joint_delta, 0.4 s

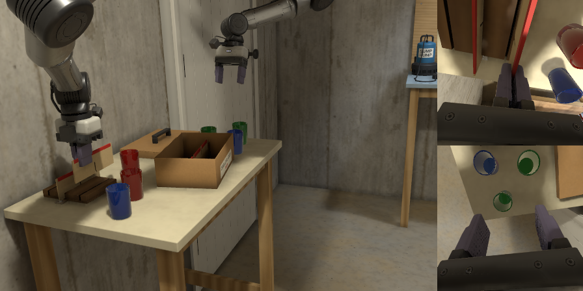R joints -2 62 -40 125 55 -64 -45, 270 -274 214, 0 31 -95, 100 2 0, 65. L joints 40 44 -84 89 52 -62 -33, 418 266 103, 0 1 -100, -100 -7 0, 3. Torso joints 630. Base. Camera -323 1009 426, 43 -85 -29, -90 -44 -5

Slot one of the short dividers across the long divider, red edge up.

R500501500500500500500500 L452499549659437371861497 B500500500
